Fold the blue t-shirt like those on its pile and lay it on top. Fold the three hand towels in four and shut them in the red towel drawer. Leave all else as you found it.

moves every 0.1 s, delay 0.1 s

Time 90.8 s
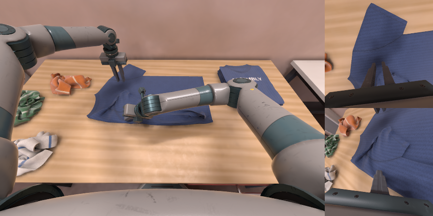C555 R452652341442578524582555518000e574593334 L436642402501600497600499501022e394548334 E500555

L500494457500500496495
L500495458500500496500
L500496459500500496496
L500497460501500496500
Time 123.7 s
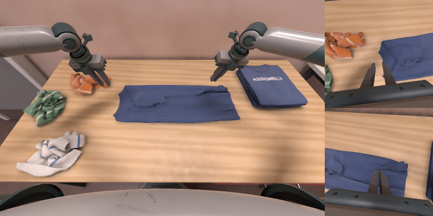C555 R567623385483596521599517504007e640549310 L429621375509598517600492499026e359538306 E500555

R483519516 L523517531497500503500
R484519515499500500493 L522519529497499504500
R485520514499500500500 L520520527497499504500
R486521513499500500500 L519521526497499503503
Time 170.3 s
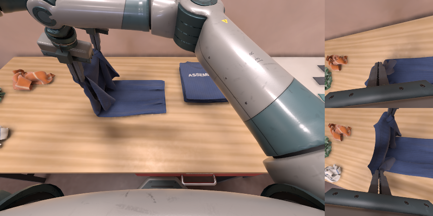C555 R418592351472595513596527505005e521533336 L417595411472592526596526508003e386521325 E500555

hold
R502499499 L502499499
R505500499500500501500 L505500499500500501500
R509502499500500502500 L508502499501499502500
R514505499500499503500 L513504500501499503500
R518507499500499504500 L517506500501499504500
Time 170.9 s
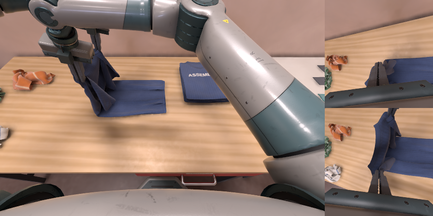C555 R419592352472595513596528505005e523534336 L418596411472592526596527509003e387521325 E500555

R522510499500499505500 L521508500501499505500
R525512500500499506500 L523511500501498506500
R527513500499499506500 L525512500502498507500
R528514500499499506500 L525513501502498507500
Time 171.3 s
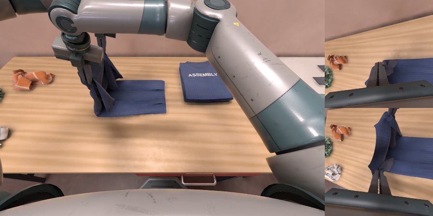C555 R424596352467593513594533506005e532537340 L423598412467591527594531510003e392522329 E500555

R528515499499499506500 L526514500502498507500
R528516499500499507500 L526515500501498507500e535506516
R528517499500499507500 L526515500501498507500e536508516
R528517500500498507500 L526515500502498506500
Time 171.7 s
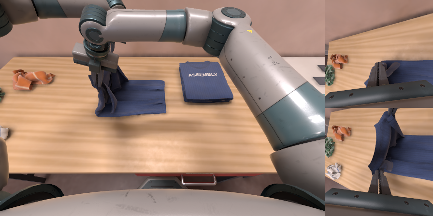C555 R433601352460591512592539506005e545543343 L431603412459587527591538513003e401524333 E500555

R528518499499498506500e539520503 L525515500502498506500
R527518500499499506500 L524517500502498505500
R526519499499499506500 L524518500502498505500
R526519500500499506500 L524518500502498505500
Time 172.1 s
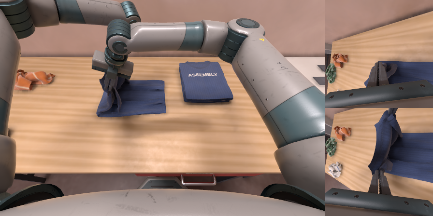C555 R441607352454588512589546508005e557550344 L439609413453584527588544516003e411527338 E500555

R525520499500499505500 L524518500502498506500
R525520499500499505500 L524518500502498506500
R525521499500499505500 L523518500502499505500
R525521500500499506500 L523519500502499505500
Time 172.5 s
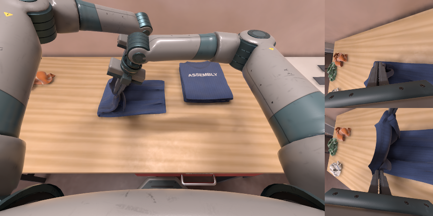C555 R449613353448585511585551509005e569557344 L446615413448580528585549519003e421532341 E500555

R525521499500499506500 L522520500502499505500e536520507
R524521499500499506500 L522520500502498505500e539519506
R524521499500499506500 L522520499501498505500e539521505
R523521499500499506500 L522519500502498505500
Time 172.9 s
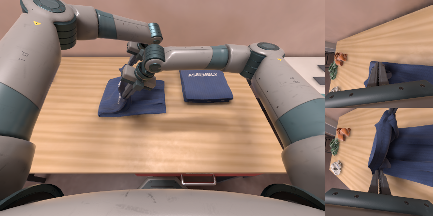C555 R457620353443581511582557509005e580565341 L453622413443577528582553521003e431537343 E500555

R523521500500499506500 L522520499502498505500
R523521500500499506500 L521520499502499505500
R523522500500499506500e532520485 L522520499502499505500
R523522499500499506500e531519484 L521519499502499505500
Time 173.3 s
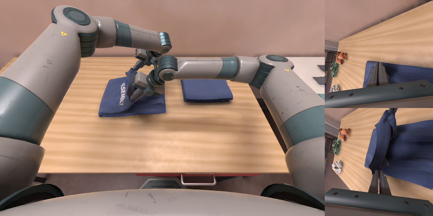C555 R464627353437577510578562510005e591573337 L460629414438573528578557524003e442544344 E500555

R523522499500500506500e531519483 L521520499502498505500
R523522499500499506500e529519482 L521520500502498505500
R522522499500499506500e527518482 L520520499502498505500
R521521499500499506500e525515483 L520519500503498505500
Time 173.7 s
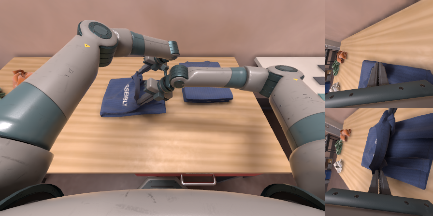C555 R472635353432573510573567511005e600579332 L467635414433569527575561526003e454552343 E500555

R518519499500499506500 L517517499503499505500e536536490
R516517499500500505500 L515516499502499504500e532535488
R513514500500500504500 L511513499501499503500
R509511499 L508510499501499502500
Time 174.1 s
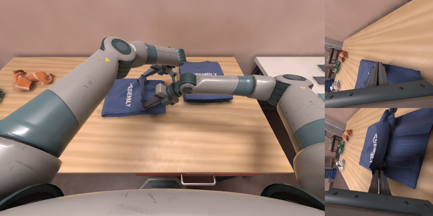C555 R478641354427568509569572511005e608583326 L473642414429565528571565529003e465562340 E500555

R506507499 L505505498
L502502498501500501500
hold
hold
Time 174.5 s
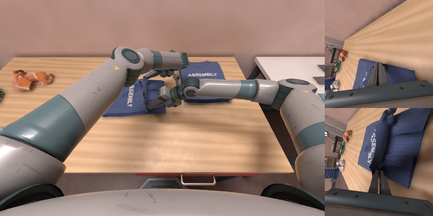C555 R481644354426566509567573511005e611585324 L475644414428563527569566530003e470567338 E500555

hold
hold
R502499499 L502499499500500499500
R505498499 L506498499500501498500
R509498499 L510498499500501497500
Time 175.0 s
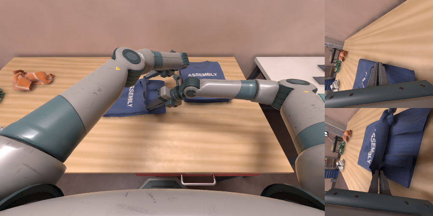C555 R481644354426567509567573511005e611585324 L476644414428563527569566530003e471567338 E500555

R512498499 L513497499500502497500
R513498499 L515498499500501496500
R513498499500499499500 L515498500500501496500
R513499499 L515498499500501496500
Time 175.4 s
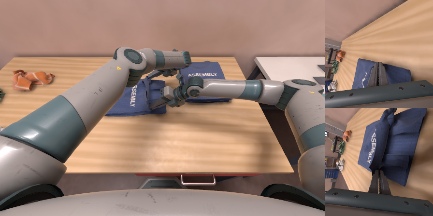C555 R485644354426567509567573511005e614584323 L480644414430566528572563529003e472567338 E500555

R513499499 L515498499501502496500
R512500498500500499500 L515499499501502496500
R512501498 L514501499501502496500
R512504498500500499500 L514503499500502496500
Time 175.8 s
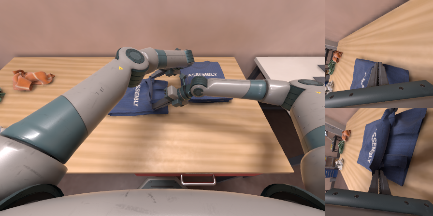C555 R489644354426567508568573512005e617583321 L485644415434569530575560528003e474567337 E500555

R512506498500500499500 L513506498500502496500
R510507498 L512506498
R507506498500500499500 L509506499500501497500
R504504499 L506504499
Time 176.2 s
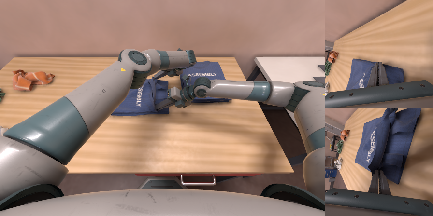C555 R493646354427568508568572511005e620583319 L490646415437571531578557527003e476568336 E500555

hold
hold
hold
hold
R500499498500500499521 L498498498501500500523
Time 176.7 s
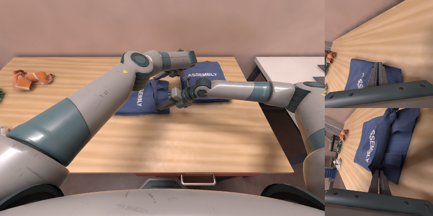C555 R494647354427568508569572512005e620583319 L491647415438572531578556526003e478569335 E500555

hold
R500499498500501499500
L498498497
hold
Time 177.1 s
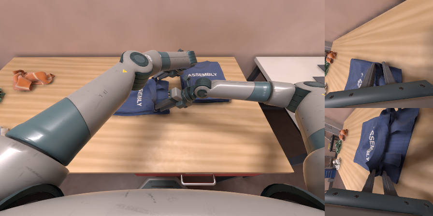C555 R494647354428569509569571511026e620583319 L491647415438572531578556527026e477568336 E500555

R500499499500500499500 L499498497500501500500
R503498499 L505495497500502498500
R506496499500500497504 L511492496500502495505
R512493498500500496500 L514485495500503492500
